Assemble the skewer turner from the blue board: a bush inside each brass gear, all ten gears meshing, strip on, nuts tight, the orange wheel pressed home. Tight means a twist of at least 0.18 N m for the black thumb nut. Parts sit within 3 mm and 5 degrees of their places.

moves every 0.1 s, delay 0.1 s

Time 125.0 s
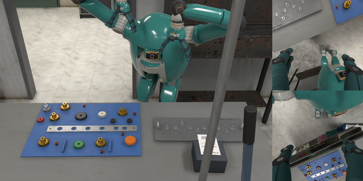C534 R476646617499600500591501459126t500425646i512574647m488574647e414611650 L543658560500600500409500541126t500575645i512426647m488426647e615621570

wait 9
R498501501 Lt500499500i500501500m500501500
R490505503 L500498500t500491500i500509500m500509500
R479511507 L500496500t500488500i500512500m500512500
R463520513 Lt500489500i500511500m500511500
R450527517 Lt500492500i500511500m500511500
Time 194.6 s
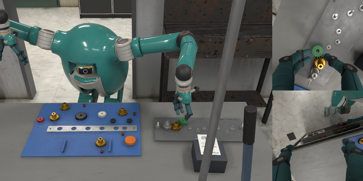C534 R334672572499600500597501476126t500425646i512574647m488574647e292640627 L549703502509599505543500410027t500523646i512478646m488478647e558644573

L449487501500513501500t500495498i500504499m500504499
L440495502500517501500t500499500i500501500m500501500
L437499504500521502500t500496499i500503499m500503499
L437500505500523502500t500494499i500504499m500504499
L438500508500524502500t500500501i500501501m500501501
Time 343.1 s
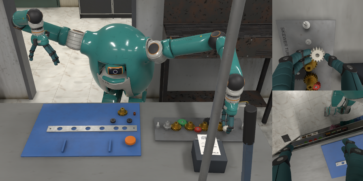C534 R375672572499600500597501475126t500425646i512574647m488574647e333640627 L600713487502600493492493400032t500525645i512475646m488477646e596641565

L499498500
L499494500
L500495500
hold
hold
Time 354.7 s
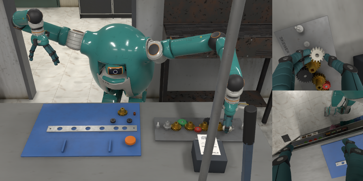C534 R375672572499600500597501475126t500425646i512574647m488574647e333640627 L600712488503600497467498406032t500524645i512474646m488476647e595641564

hold
hold
hold
hold
hold
L501501498502499503500
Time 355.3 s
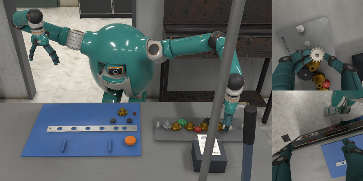C534 R375672572499600500597501475126t500425646i512574647m488574647e333640627 L600711488503600497467498406032t500525645i512474646m488476647e595641564

L503501495506497508500
L504503494508496510500
L502504496506498506500
L500504500
L498502502
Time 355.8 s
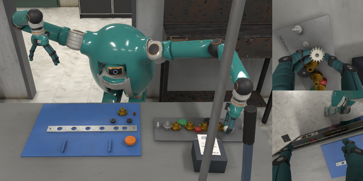C534 R375672572499600500597501475126t500425646i512574647m488574647e333640627 L600713486492600506470503405032t500525645i512474646m488476647e595648557

L497502502499499499500
L498503502496499495500
L498505502494500493500
L499505501495500494500
L500500500500500500500
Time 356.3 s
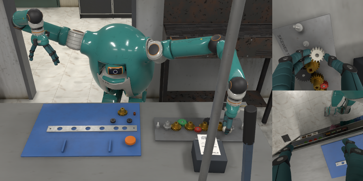C534 R375672573499600500597501475126t500425646i512574647m488574647e333640627 L600714487501600499471499404032t500524645i512474646m488476646e595644562

hold
hold
hold
hold
hold
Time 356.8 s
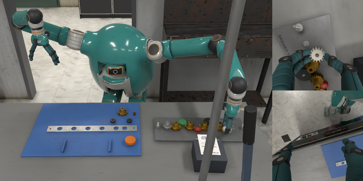C534 R375672572499600500597501475126t500425646i512574647m488574647e333640627 L600714487499600501471500404032t500525645i512474646m488476647e595645561

hold
hold
L500500500499500499500
L500501500498500498500
L500503500
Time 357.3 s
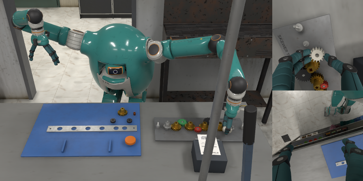C534 R375672572499600500597501475126t500425646i512574647m488574647e333640627 L600714487500600500471500404032t500525645i512474646m488476647e595644562

L500505500
L500507500
L500500499
hold
L500501499
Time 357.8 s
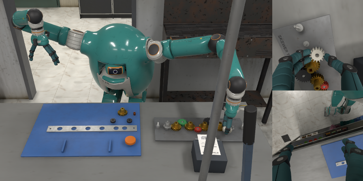C534 R375672572499600500597501475126t500425646i512574647m488574647e333640627 L600714487500600500471500404032t500525645i512474646m488476647e595644562

hold
L500501500
hold
hold
L500497500
L500493500
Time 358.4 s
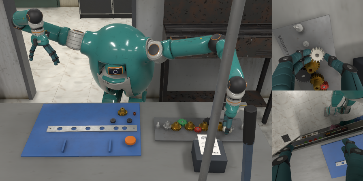C534 R375672572499600500597501475126t500425646i512574647m488574647e333640627 L600714487500600499471500404032t500525645i512474646m488476647e595644562

L500492500
hold
hold
hold
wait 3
L500500500500504500500
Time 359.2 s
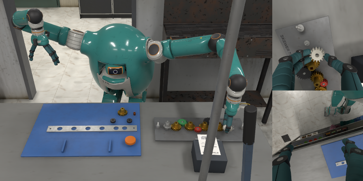C534 R375672572499600500597501475126t500425646i512574647m488574647e333640627 L600711487500600499471499404032t500525645i512474646m488476647e595643562

L500500500500509499500
L500500500500517499500
L500500501501525499500
L500500501501530499500
L500500501501531499500
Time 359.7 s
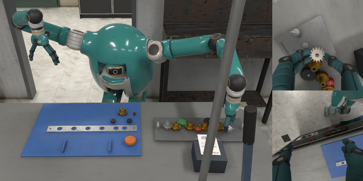C534 R375672572499600500597501475126t500425646i512574647m488574647e333640627 L600711488501600500444501417032t500525645i512474646m488476647e595643562

L500499501500530499500
L500499501500529499500
L500500501500522499500
L500501500500513499500
L500501500500505500500
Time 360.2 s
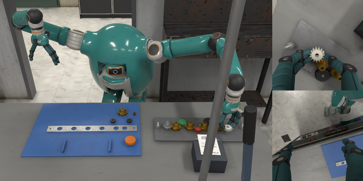C534 R375672572499600500597501475126t500425646i512574647m488574647e333640627 L600711488503600499412502453032t500525645i512474646m488476647e595642563

hold
L500500500500500500500
hold
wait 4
L500502500501500500500
L500504500
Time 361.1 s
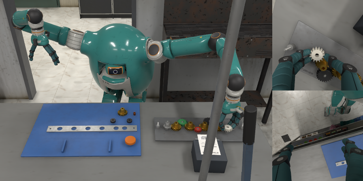C534 R375672572499600500597501475126t500425646i512574647m488574647e333640627 L600711488503600499410502456032t500525645i512474646m488476647e595643563

L500505500
L500505500
L500506500
L500506500
L500506500
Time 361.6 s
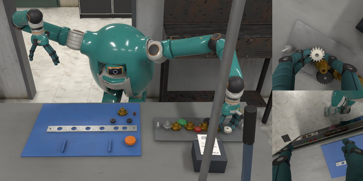C534 R375672572499600500597501475126t500425646i512574647m488574647e333640627 L600714488503600500410503456032t500525645i512474646m488476647e595643562

L500505500
L500505500
L500506500
Lm500506498
L500500500
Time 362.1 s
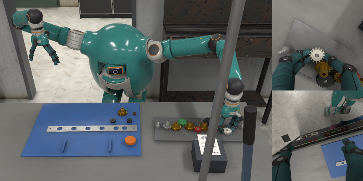C534 R375672573499600500597501475126t500425646i512574647m488574647e333640627 L600716488503600499410502456032t500524645i512474646m488476647e595644562

hold
hold
hold
hold
hold
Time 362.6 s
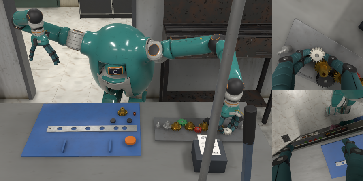C534 R375672572499600500597501475126t500425646i512574647m488574647e333640627 L600716488503600500410503456032t500525645i512474647m488476646e595644562

Lt500494498i500506499m500504499
Lt500498500i500502500m500501500
Lt500501500i500499500m500499500
Lt500502500i500498500m500498500
Lt500503500i500497500m500497500
Lm500497500
Lt500502500
Lt500502500i500500499
L500499500t500502500i500501500
L500492500t500502500
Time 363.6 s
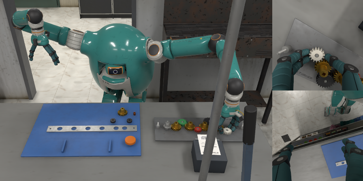C534 R375672572499600500597501475126t500425646i512574647m488574647e333640627 L600716488503600500410503456039t500528645i512471646m488472647e595644562

L500484500
L500481500
L500483500
L500490500m500499500
hold
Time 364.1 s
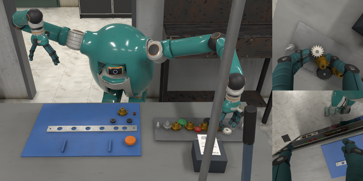C534 R375672572499600500597501475126t500425646i512574647m488574647e333640627 L600708488503600500410503456041t500530645i512471647m488472647e595642563

hold
L500499500i500501500m500501500
L500492500t500491500i500510500m500510500
L496484501t500489500i500511500m500512500
L479482507500499500500t500497500i500501499m500501499
L458485513500498501500t500496499i500504499m500504499
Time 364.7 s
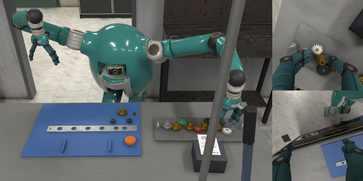C534 R375672572499600500597501475126t500425646i512574647m488574647e333640627 L598704488503600500410503456025t500522645i512479647m488479647e595640564

L445491518501497501500t500497500i500503500m500503500
L438497519501496501500t500497500i500503500m500503500
L436500519500495501500t500496499i500504499m500504499
L436501520500495501500t500498500i500502500m500502500
L435501520500495501500
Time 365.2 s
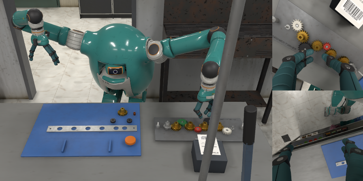C534 R375672572499600500597501475126t500425646i512574647m488574647e333640627 L567700498503600500414502450019t500519645i512482646m488482646e594637567

L435501520501496501500t500496499i500503499m500503499
L437500519501496501500t500500501i500501500m500501500
L436500519500495502500i500500501m500500501e492531461
L436500519500495501500i500499501m500499501e486534454
L436500519500495501500e474533447
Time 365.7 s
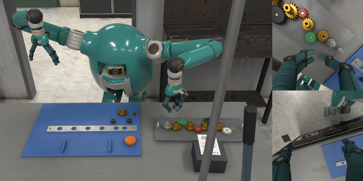C534 R375672572499600500597501475126t500425646i512574647m488574647e333640627 L532700508501600499418501442017t500517645i512484647m488483647e591651549

L437501518500495501500e465530446
L437501519500496501500
L441504518501496501500e452512455
L448508516501497501500e456506465
L467513511500498501500e472506480
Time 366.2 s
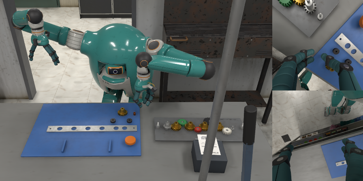C534 R375672572499600500597501475126t500425646i512574647m488574647e333640627 L499702518501600500423501436017t500518646i512483647m488483647e568662523

L488516505
L499511501
L500504500
hold
hold
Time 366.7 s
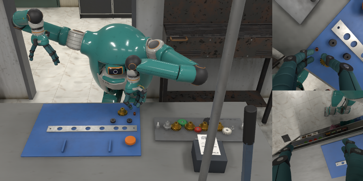C534 R375672572499600500597501475126t500425646i512574647m488574647e333640627 L493707520500600500424500435017t500518646i512483647m488483647e566664521

hold
hold
L501505499
L501511499
L501516500
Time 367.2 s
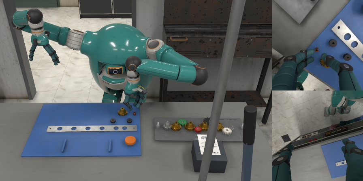C534 R375672572499600500597501475126t500425646i512574647m488574647e333640627 L493709520500600500424500435017t500518646i512483647m488483647e566665521

L500517500
L500516500
L500513500500501500500
L500510500
L500506500
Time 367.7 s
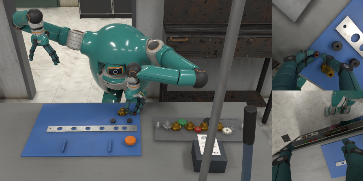C534 R375672572499600500597501475126t500425646i512574647m488574647e333641627 L493717520500600500423500436017t500518646i512483647m488483647e567669522

L500503500
hold
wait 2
Lt500494500i500505500m500505500
hold
Li500505500m500505500
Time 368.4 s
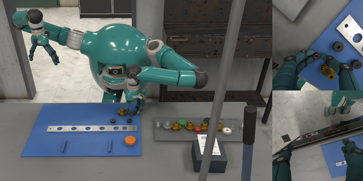C534 R375672572499600500597501475126t500425646i512574647m488574647e333640627 L493718520500600500423500436013t500515646i512485647m488485647e567670522

Lt500494500i500506500m500505500
Lt500495500i500505500m500505500
Lt500494500i500506500m500505500
Lt500499499i500501499m500501499
Lt500498498i500501499m500502498
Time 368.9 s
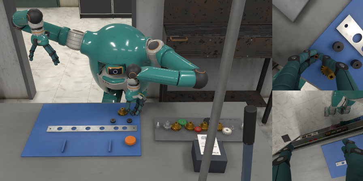C534 R375672572499600500597501475126t500425646i512574647m488574647e333640627 L493718520500600500423500436001t500509646i512492647m488490647e567669522

Lt500498498
hold
Lm500502500
hold
hold
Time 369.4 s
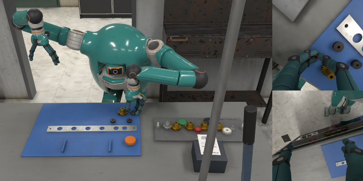C534 R375672572499600500597501475126t500425646i512574647m488574647e333640627 L493718520500600500423500436001t500509645i512492646m488490647e567670522

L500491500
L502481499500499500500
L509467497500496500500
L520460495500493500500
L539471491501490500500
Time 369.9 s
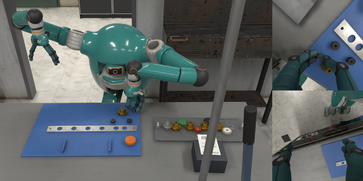C534 R375672572499600500597501475126t500425646i512574647m488574647e333640627 L496707519500600500426500433001t500509645i512492646m488490647e570663524

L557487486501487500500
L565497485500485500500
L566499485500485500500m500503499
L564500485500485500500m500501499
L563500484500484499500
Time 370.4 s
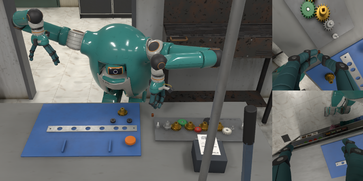C534 R375672572499600500597501475126t500425646i512574647m488574647e333641627 L527701512499600500445500417000t500507644i512492646m488492646e593648553

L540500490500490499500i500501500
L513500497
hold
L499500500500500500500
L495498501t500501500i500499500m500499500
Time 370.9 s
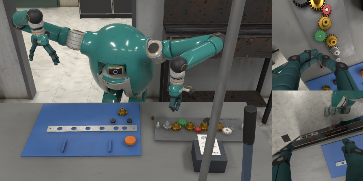C534 R375672572499600500597501475126t500425646i512574647m488574647e333641627 L541701508500600500455500411000t500507644i512493646m488492646e594642561

L489497502t500506501i500494500m500495501
L473497505500501500500t500510501i500491500m500492501
L456499509500502500500t500510501i500491501m500492501
L449505511500502499500
L452512510i500497500
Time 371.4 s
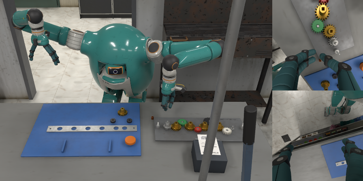C534 R375672572499600500597501475126t500425646i512574647m488574647e333640627 L527701511500600500454500411014t500517645i512485647m488485647e590653546

L466517507500501500500
L486518504
L498514502
L501506500
hold
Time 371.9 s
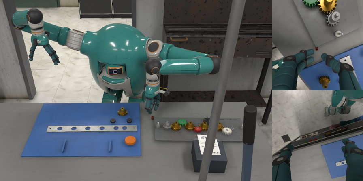C534 R375672572499600500597501475126t500425646i512574647m488574647e333640627 L515708514500600500453500412018t500518646i512483646m488483647e585660538

hold
hold
L500506500
L501512500
L501516501500501500500
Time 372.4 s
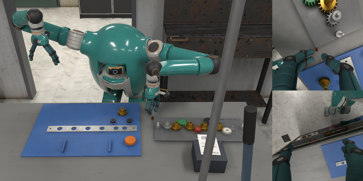C534 R375672572499600500597501475126t500425646i512574647m488574647e333640627 L515711514500600500453500412018t500518646i512483646m488483647e585661538

L501517500e502500502
L500516500e503502502
L500513500e502504501
L500510500
L500506500
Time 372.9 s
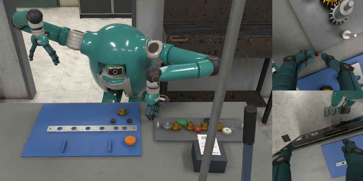C534 R375672572499600500597501475126t500425646i512574647m488574647e333641627 L516719513500600500452500412018t500518646i512483646m488483647e586662539

hold
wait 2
Lt500495500i500504500m500506500
hold
Lt500495500i500504500m500506500
Lt500495500i500499500m500506500
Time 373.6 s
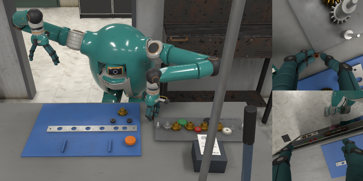C534 R375672572499600500597501475126t500425646i512574647m488574647e333641627 L516719514500600500452500412011t500514646i512485647m488488647e586663539

Lt500495500i500499500m500506500
Lt500495500m500506500
Lt500495500
Lt500498499i500503499m500502499
Lt500498499i500504499m500502499
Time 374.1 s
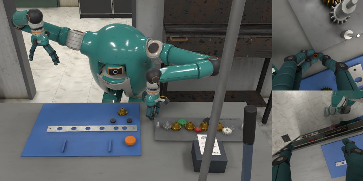C534 R375672572499600500597501475126t500425646i512574647m488574647e333641627 L516719514500600500452500412001t500508646i512484647m488495647e586663539

Lm500502499
hold
hold
L500492500
L501482499
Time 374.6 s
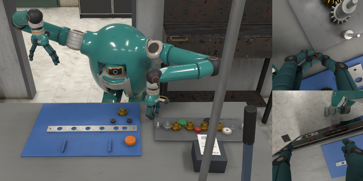C534 R375672572499600500597501475126t500425646i512574647m488574647e333641627 L516719514500600500452501412000t500507645i512486647m488496646e586662539

L505467498499497500500
L513457497500494500500i500502500
L531467493500492500500
L549482488500491500500
L560493486501490500500
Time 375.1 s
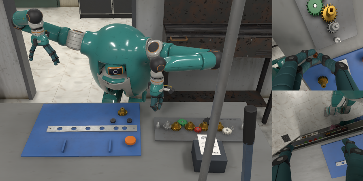C534 R375672572499600500597501475126t500425646i512574647m488574647e333641627 L525703511500600499460500408000t500507645i512486647m488496646e592650551

L562497485500490500500
L561500485500490500500
L561500484500490500500e501478529
L561500484500490500500e501486521
L562500485499489499500e500491514
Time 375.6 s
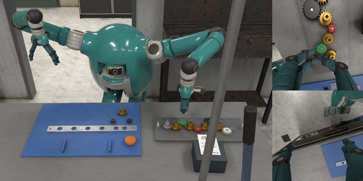C534 R375672572499600500597501475126t500425646i512574647m488574647e333640627 L559701503499600500478500402000t500507645i512487647m488496646e594635570

L562500485499489499500
L562500485500490499500
L561500485500490499500
L561502485500490499500
L555508486500492499500
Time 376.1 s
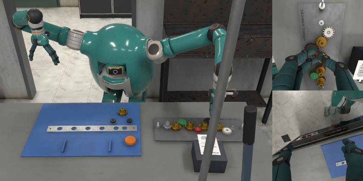C534 R375672572499600500597501475126t500425646i512574647m488574647e333640627 L592701495499600500498500400000t500507645i512487647m488496646e595636569

L546515489500494499500
L526519493
L508519497
L500511500
L499504500
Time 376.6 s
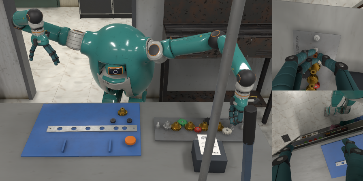C534 R375672572499600500597501475126t500425646i512574647m488574647e333640627 L609709492500600500505500400000t500507645i512487647m488496646e595641565

hold
hold
L499500500
hold
hold
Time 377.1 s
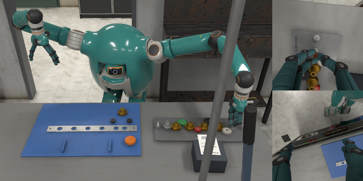C534 R375672572499600500597501475126t500425646i512574647m488574647e333640627 L608710492500600500505500400000t500507645i512487647m488496646e595641565

hold
L500501500502500499500
L500503499505500498500
L499505499506500498500
L500506500
L500506500501500500500
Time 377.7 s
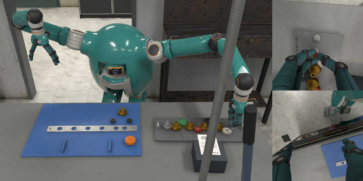C534 R375672572499600500597501475126t500425646i512574647m488574647e333640627 L608711492502600507505506400000t500507645i512487647m488496646e595644562

L500506500
L500506500
L500506500i500502499
L499506500
L499505500
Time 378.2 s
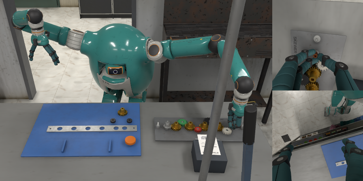C534 R375672572499600500597501475126t500425646i512574647m488574647e333640627 L608714492502600507505507400000t500507645i512487647m488496646e595645561

L500503500
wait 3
Li500501500
Lt500499500i500500501
Lt500502500i500498500m500498500
Lt500503500i500497500m500497500
